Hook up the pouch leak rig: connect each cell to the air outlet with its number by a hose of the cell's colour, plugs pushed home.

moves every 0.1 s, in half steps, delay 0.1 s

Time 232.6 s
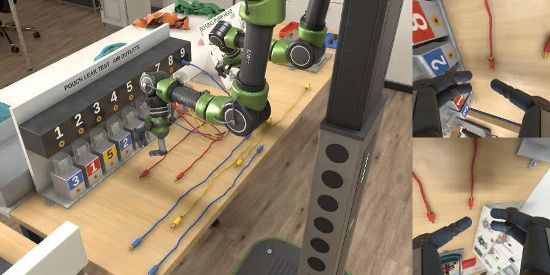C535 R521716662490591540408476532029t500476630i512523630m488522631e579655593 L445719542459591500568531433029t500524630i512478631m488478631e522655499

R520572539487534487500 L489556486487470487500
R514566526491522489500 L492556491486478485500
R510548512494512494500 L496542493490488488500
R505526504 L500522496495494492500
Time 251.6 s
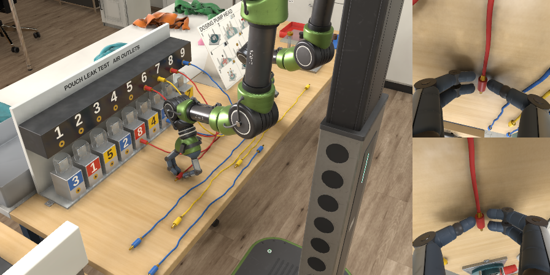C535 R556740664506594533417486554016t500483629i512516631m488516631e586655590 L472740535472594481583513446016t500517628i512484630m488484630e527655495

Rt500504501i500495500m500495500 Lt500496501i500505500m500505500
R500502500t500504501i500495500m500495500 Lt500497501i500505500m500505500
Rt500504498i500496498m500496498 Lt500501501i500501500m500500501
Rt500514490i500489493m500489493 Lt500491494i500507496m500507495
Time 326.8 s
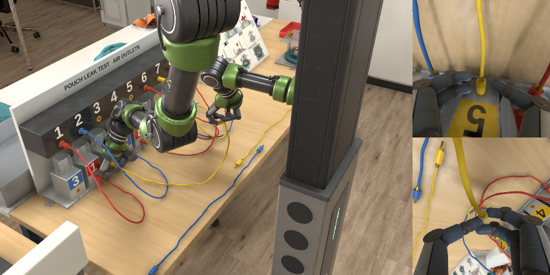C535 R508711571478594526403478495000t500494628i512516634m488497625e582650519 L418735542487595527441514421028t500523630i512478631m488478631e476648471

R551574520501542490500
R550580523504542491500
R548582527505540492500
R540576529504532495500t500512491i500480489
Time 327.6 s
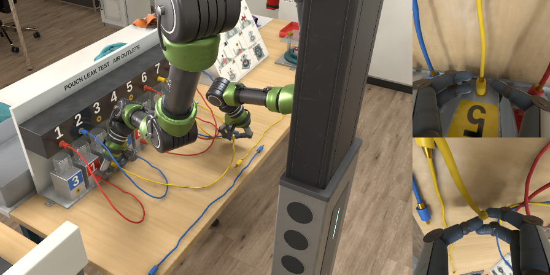C535 R521734579495594533405485529000t500494628i512516634m488497624e574652517 L418735542487595527441514421028t500523630i512478631m488478631e476648471

Rt500515488i500476486m500497499
Rt500512492i500479489m500500501
Rt500510493i500481490m500501502
Rm500501501
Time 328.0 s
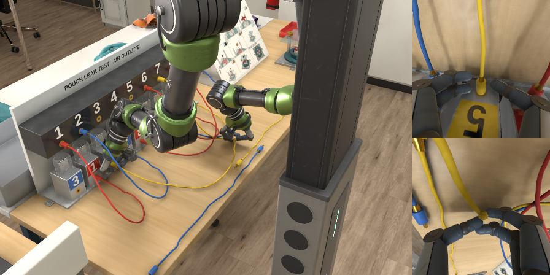C535 R522736580496594533406486531000t500494628i512516634m488497625e572652518 L418735542487595527441514421028t500523630i512478631m488478631e476648471

hold
R502500499501500502500t500508495i500485493
R502502499t500503498i500494498
R502506499t500499500i500501500m500501500
R500508500t500498500i500502499m500502500
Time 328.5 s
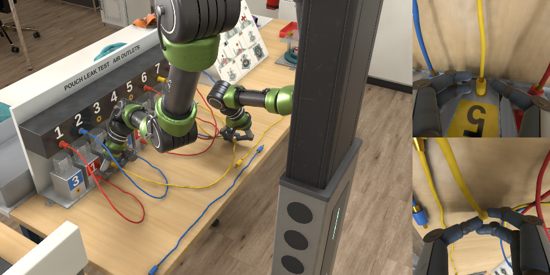C535 R522736580496594533406485531000t500494628i512516635m488498624e572652517 L418735542487595527441514421028t500523630i512478631m488478631e476648471

R500510500t500496500i500503499m500504501
R499508498t500495500i500503499m500506501
R501508497t500486502i500508498m500519505
Rt500485503i500505497m500520506
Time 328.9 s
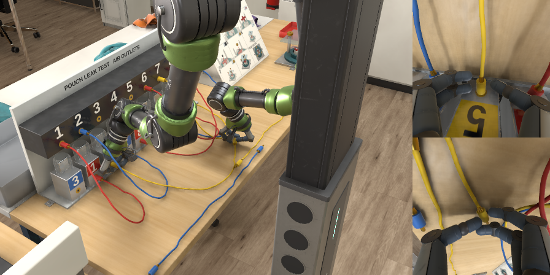C535 R522738580496594533406485531000t500492626i512520634m488498623e572652518 L418735542487595527441514421028t500523630i512478631m488478631e476648471

Ri500502497m500519506
Rt500494501i500499498m500511503
hold
Rm500503501
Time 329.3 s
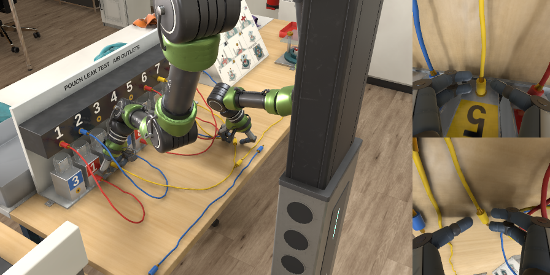C535 R522738580496594533406485531027t500478629i512523631m488520630e572652518 L418735542487595527441514421028t500523630i512478631m488478631e476648471

Ri500499500
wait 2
R499498498500492500500
R499498498499482498500
R497500499501468497500
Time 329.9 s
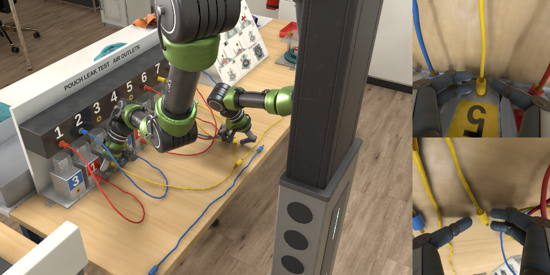C535 R522738580496594533406485530028t500477629i512522631m488522630e572652518 L418735542487595527441514421028t500523630i512478631m488478631e476648471

R494500499501460497500
R494506499502462499500
R494510499502470499500
hold
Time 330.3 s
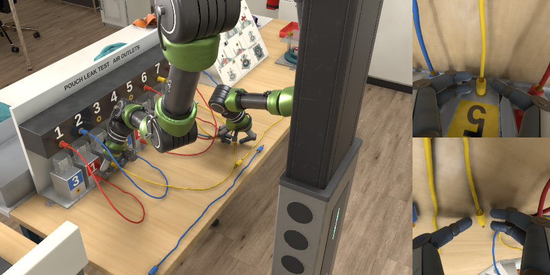C535 R521739580490594532402486510028t500477629i512522631m488522630e573652517 L418735542487595527441514421028t500523630i512478631m488478631e476648471

R499506498500490500500
hold
hold
hold
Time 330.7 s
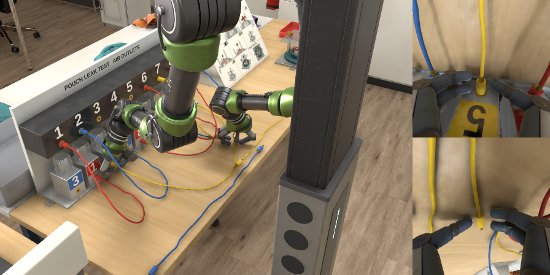C535 R520740580488594531401486504028t500477629i512522631m488522630e574652517 L418735542487595527441514421028t500523630i512478631m488478631e476648471

hold
R502502499t500504501i500495500m500495500
R502504499
Rt500504500i500495500m500495500
R501506497t500505500i500495500m500495500
Ri500495500m500495500
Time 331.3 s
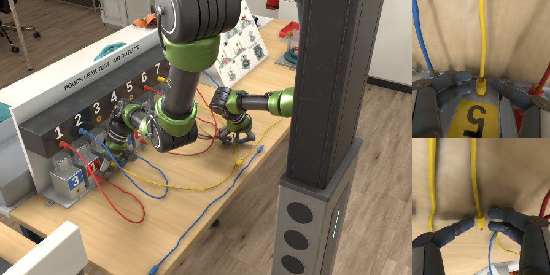C535 R520740580488594531401486504020t500481629i512518631m488518630e574652517 L418735542487595527441514421028t500523630i512478631m488478631e476648471

Rt500504501i500495500m500495500
Rt500503501i500495500m500495500
R502502499t500498501i500498500m500495500
Rt500504498i500496498m500497498
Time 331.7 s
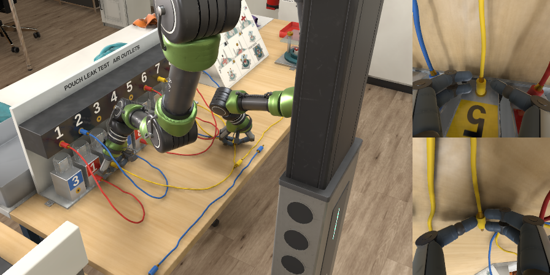C535 R520740580488594531401486504010t500486629i512513631m488513631e574652517 L418735542487595527441514421028t500523630i512478631m488478631e476648471

Rt500514490i500489493m500489493
Rt500523482i500482488m500483488
Rt500522482i500482488m500481487
Ri500481488
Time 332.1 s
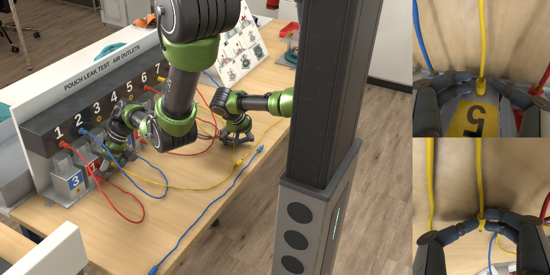C535 R520740580488594531401486504005t500489626i512512630m488511631e574652517 L418735542487595527441514421028t500523630i512478631m488478631e476648471

Rt500521484i500480487m500479486
hold
hold
R502474496 L506486498493500504500
